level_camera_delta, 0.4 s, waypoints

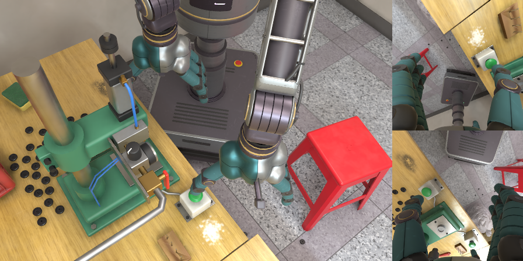R -66 829 682, 0 99 12, 100 0 4, 202, tips 0 -119 232, 37 116 235, 0 116 235, -37 116 235. L 148 862 376, 0 100 0, -100 0 -4, 202, tips 0 120 232, 37 -117 234, 0 -117 234, -37 -117 234. Camera 1727, 3 84 54, 100 -3 0

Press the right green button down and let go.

R500500500t500500500i500500500m500500500r500500500 L502528501499500500500
